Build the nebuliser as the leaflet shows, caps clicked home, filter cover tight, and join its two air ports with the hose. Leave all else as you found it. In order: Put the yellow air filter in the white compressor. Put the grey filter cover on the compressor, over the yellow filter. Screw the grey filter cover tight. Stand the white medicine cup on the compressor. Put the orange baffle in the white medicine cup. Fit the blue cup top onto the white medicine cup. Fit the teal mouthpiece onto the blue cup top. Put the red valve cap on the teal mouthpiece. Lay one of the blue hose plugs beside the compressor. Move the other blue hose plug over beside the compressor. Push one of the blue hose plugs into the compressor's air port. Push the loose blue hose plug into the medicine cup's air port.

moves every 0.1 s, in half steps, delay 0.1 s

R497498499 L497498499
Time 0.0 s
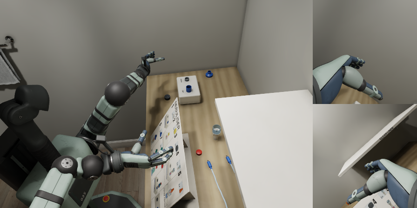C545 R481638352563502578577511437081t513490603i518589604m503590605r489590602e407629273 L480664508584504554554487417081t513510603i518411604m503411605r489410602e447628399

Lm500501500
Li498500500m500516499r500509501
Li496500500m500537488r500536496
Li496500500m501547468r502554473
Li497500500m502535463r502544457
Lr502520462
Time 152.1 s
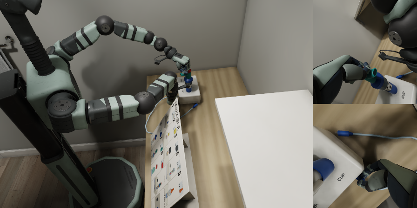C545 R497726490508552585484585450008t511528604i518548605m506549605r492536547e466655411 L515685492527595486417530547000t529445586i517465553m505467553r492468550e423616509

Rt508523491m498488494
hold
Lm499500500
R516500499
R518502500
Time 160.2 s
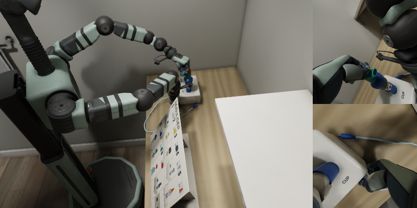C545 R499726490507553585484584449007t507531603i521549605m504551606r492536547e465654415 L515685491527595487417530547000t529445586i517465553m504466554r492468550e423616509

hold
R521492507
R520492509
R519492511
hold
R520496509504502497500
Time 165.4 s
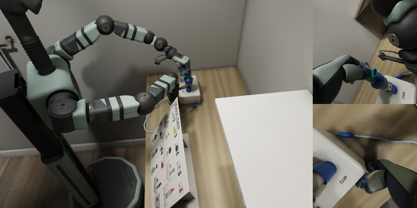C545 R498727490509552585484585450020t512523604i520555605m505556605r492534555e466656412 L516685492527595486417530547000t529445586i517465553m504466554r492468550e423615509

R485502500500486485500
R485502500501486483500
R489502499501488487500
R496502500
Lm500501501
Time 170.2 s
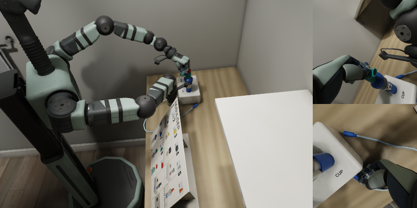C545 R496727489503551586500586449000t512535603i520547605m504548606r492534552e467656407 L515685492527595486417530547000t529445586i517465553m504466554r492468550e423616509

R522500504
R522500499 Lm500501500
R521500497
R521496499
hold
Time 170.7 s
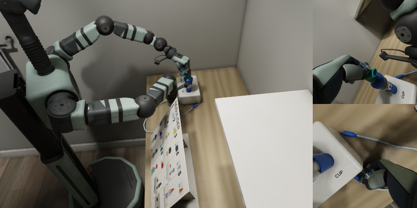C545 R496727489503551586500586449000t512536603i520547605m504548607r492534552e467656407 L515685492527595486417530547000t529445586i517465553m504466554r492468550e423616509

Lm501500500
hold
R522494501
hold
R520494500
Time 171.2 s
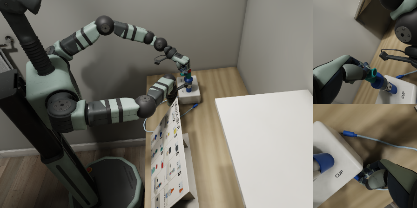C545 R496727489503551586500586449000t512536603i520547605m504549607r492534552e467656408 L515685492527595486417530547000t529445586i517465553m505466554r492468550e423616509

R517494501t501498501i500501500m501496498r500500501
R513496501t500492501i500506500m501503498r500500502 Lm500501500
R508498502t500487502i500508500m501507498r500500503
R503502499i500508500m501506498
R496504500 Lm499501500
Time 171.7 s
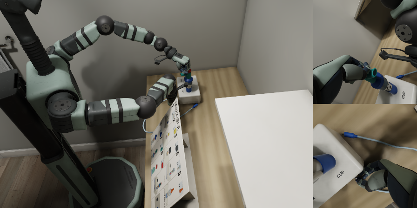C545 R497727489505550587500587450017t512525604i520554605m505555605r492534555e467656406 L516685492527595486417531547000t529445586i517465553m505466553r492468550e423616509

R491504500i500502500
R495502502
R498502504
R499502506
R498502508 Lm500500501
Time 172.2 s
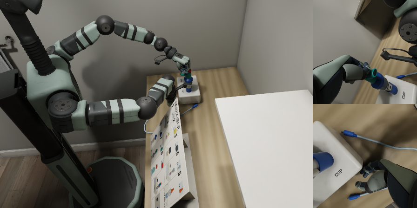C545 R495727490505550587500587450021t512523605i520557605m505556605r492534555e467657406 L516685492527595486417530547000t529445586i517465553m504467553r492468550e423615509

R498502508
R501502507
hold
hold
Lm501500500
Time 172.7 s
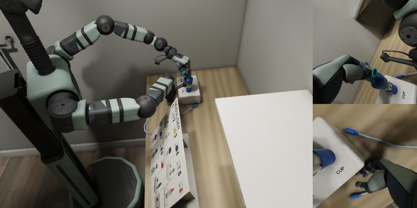C545 R495727491505550587500587450021t512523605i520557605m505556605r492534555e467657408 L516685492527595486417530547000t529445586i517465553m505466553r492468550e423615509

hold
R496498498498500499500t500498500i500501500m500502500 L494528499
R475486493495496496500t500496500i500503500m500503500 L496490500
R451472486488488492500 L496442500
R440458477480478486500 L498392499
R440450468475472482500 L493370497m499500500
R445452466474472479500 L490390498
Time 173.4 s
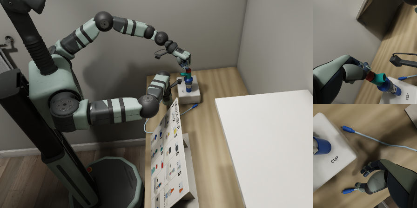C545 R487722487500558581512581442027t512519605i520559605m505559605r492534555e469650405 L516671492524596486416528547000t529445586i517465553m505466554r492468550e418605507

R456460471475474482500e501444516 L496420500
R470472479480480486500e500442520 L500462500
R478482485485484491500e497450516 L502488501
R486490491
hold
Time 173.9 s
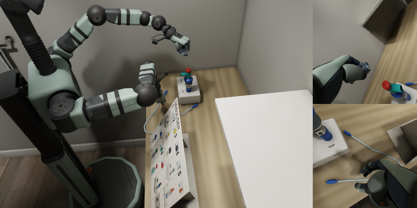C545 R477714481494572569534567434028t512519605i520559605m505559605r492534555e469638407 L516657492524596486416527547000t529445586i517465553m504466554r492468550e416602507

hold
R496500498500500500500
R498500499
R498500499 L499500497 B500501500
L500498496 B500502500
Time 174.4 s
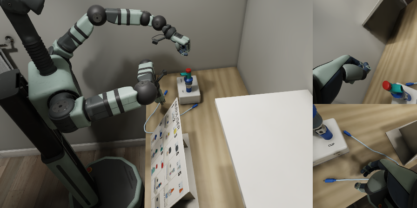C545 R477714481494572569534566433028t512519605i520559605m505559605r492534555e469638408 L516657492524596486416528547000t529445586i517465553m504466554r492468550e416602507

L499498493 B500504499
L500500491 B499506499
L501500487 B499508499
L504500486 B499510499
L505498485500498500500 B499511498
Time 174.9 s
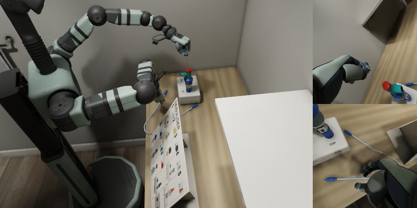C545 R476714483494572569534567433028t512519605i520559605m505559605r492534555e467638410 L516657491524596486416528548000t529445586i517465553m504466554r492468550e416603508

L508500484 B499512498
L507498479 B499513498
L509500476 B499515498
L508498477 B498516498
L508498477 B498516498
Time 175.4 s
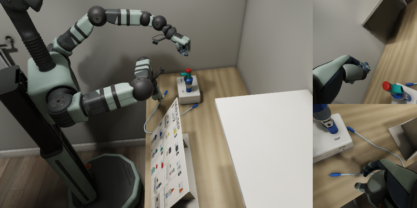C545 R474714487495572569533567433028t512519605i520559605m505559605r492534555e465638414 L516657491524596486416527547000t529445586i517465553m504466554r492468550e415604510

L509498475500498500500 B499516498
L510500474 B499517498
L513500475 B498517497
L511500476 B498517497
L509498475501498498500 B499516498
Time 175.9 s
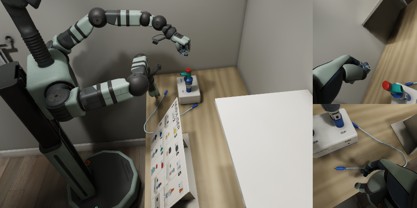C545 R470714494495572569533567433028t512519605i520559605m505559605r492534555e460638421 L516657491523596486416527547000t529445586i517465553m504466554r492468550e414608514

L509498475 B499516498
L510498478 B499516498
L510500478 B498515498
L506498481 B499513498
L504500482500498500500 B499512498
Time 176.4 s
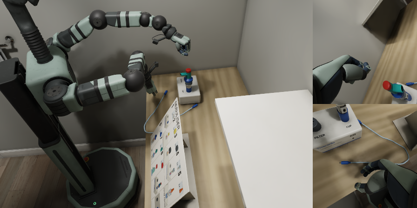C545 R467714501496572569532567433028t512519605i520559605m505559605r492534555e456638428 L516657492524596487416527547000t529445586i517465553m504466554r492468550e413612517

L504498482 B499511498
L505500485 B499510499
L503498488 B499508499
L499500491 B499506499
L499498493 B499505499
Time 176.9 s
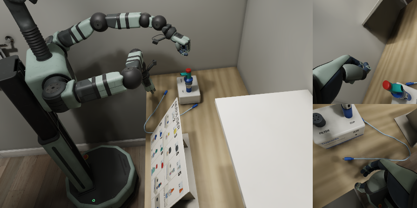C545 R464714505496572569532566432028t512519605i520559605m505559605r492534555e453638433 L516657492524596487416527547000t529445586i517465553m504466554r492468550e413616519

hold
L497498497
hold
hold
hold
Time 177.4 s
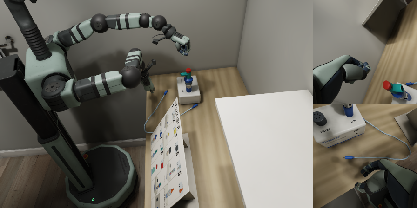C545 R464714506496572569532567432028t512519605i520559605m505559605r492534555e453638433 L516657492524596487416527547000t529445586i517465553m504466554r492468550e413617519

hold
R501498498498498499500
R517498492487488490500e494476519
R536498483476476481500e486450538
R542496479469466476500e481444544
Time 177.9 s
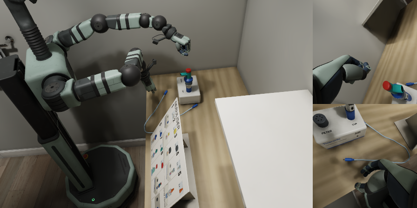C545 R466714505496576565539561431028t512519605i520559605m505559605r492534555e453636434 L516657491524596487416527547000t529445586i517465553m504466554r492468550e413617519

R539498480467460475500e482466542
R531502483467454475500
R524506489469452476500
R521510502467454475500
R522514516465458474500
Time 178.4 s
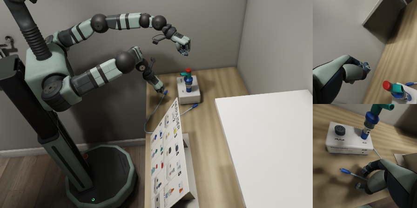C545 R476715500494592538575529440028t512519605i520559605m505559605r492534555e448627444 L516657492524596487416527547000t529445586i517465553m504466554r492468550e413617519

R523518532463464474500
R526524541463470474500
R519530536472478479500e457554571
R511532524484486487500e471556547
R505522509492494494500
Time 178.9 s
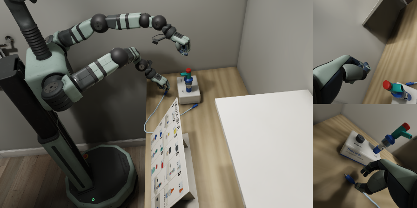C545 R482723507508599509592496461028t512519605i520559605m505559605r492534555e437636465 L516657492524596487416527547000t529445586i517465553m504466554r492468550e413617519

hold
hold
hold
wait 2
R496496498
R494496498
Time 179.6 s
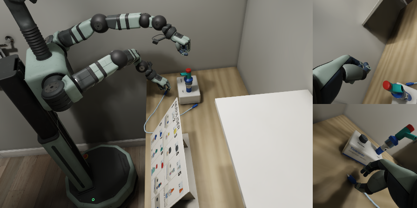C545 R483724508508599507592495461028t512519605i520559605m505559605r492534555e436638467 L516657492524596487416527547000t529445586i517465553m504466554r492468550e413617519

hold
hold
hold
R499512497501504498500
R499524497501506498500
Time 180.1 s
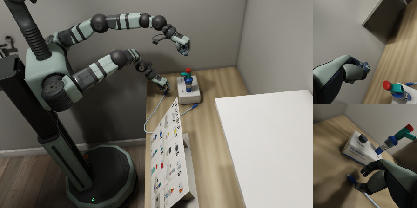C545 R483724508509599507592495461028t512519605i520559605m505559605r492534555e436638467 L516657492524596487416527547000t529445586i517465553m504466554r492468550e413617519

R498528499500506500500
R498526499
R500524500
R500520500
R499516497
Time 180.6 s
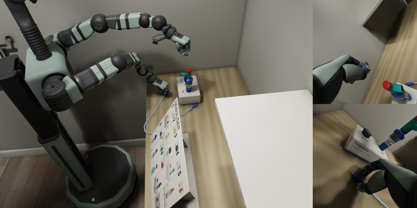C545 R483731508509599507591495458028t512519605i520559605m505559605r492534555e434644469 L516657492524596487416527547000t529445586i517465553m504466554r492468550e413617519

R499514497
R498508499
R496508498
hold
Rt501500500
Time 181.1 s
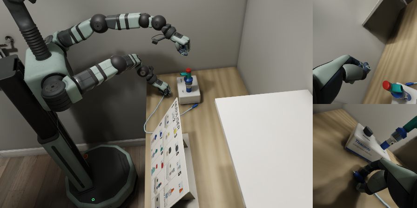C545 R483732508509599507591495458028t512519604i520559605m505559605r492534555e434646469 L515657492524596487416527547000t529445586i517465553m504466554r492468550e413617519

Rt501502500i500499500m500499500
R496504498t501505500i500496500m500496500
R496500498
R499498497i500496500m500496500
Rt500505500i500496500m500496500
Rt500504500i500496500m500496500
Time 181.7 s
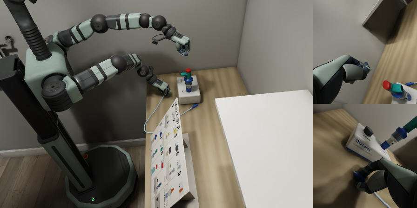C545 R483732508509599507591495458020t512523604i520555605m505555605r492534555e434646469 L516657492524596487416527547000t529445586i517465553m504466554r492468550e413617519

Rt500504500i500496500m500496500
Rt500504500i500496500m500496500
Rt500504500i500496500m500496500
Rt500499500i500501500m500496500
Rt500499500i500501500m500496500
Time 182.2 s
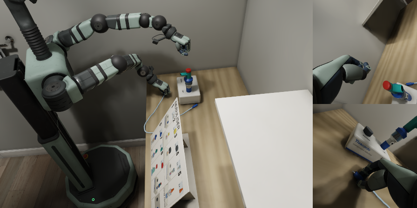C545 R483732508509599507591495458010t512527605i520551605m505549605r492534555e434646469 L516657492524596487416527547000t529445586i517465553m504466554r492468550e413617519

Rt500504499i500498500m500499500
Rt501512497i499494499m500498499r500500499
R496496498502502501500t501511497r500500497
R496476494507506503500m500497498
R498458488512512507500t501510497i499494498m499495498
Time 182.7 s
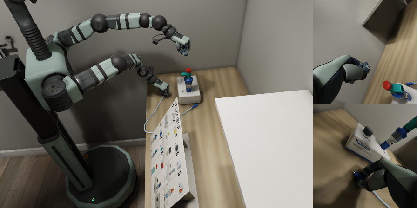C545 R483732508508599508590496457008t512528604i520550606m506548605r492534553e435644468 L516657492524596487416527547000t529445586i517465553m504466554r492468550e413617519

R500462480520522513500t501512496i499493497m499494497r500500498
R497484477529530519500r500500498
R496496474533534520500t502513496r500500498
R495502472534534521500i499493498r500500498
R494502473533532520500t502514496m500494497r500500498
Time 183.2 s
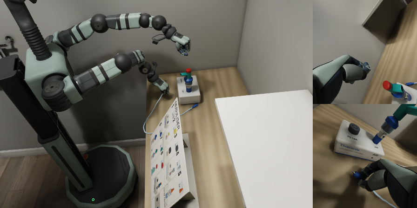C545 R482726504500596526579516441008t512528604i520550605m505548605r492534551e443638458 L516657492524596487416527547000t529445586i517465553m504466554r492468550e413617519

R496500474533534520500t502514495r500501498
R493500475533534520500t502515495i499492497r500501498
R494500473533534520500
R494502473534534521500t502515495r500501499
R493502475534532521500t502516494i498492497m500493497 L494506499
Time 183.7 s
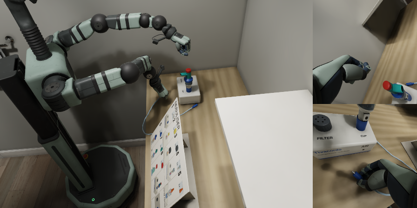C545 R481727498496584555553548430007t512529604i520549605m505548605r492535548e451638439 L516657492524596487416527547000t529445586i517465553m504466554r492468550e413617519

R493502475533532520500 L494534499
R493500475533534520500 L493566501
R492502477533534520500t502517494i498491497 L493586501
R494502478533532520500 L493588501
R508504482530528517500m499492496 L491574501
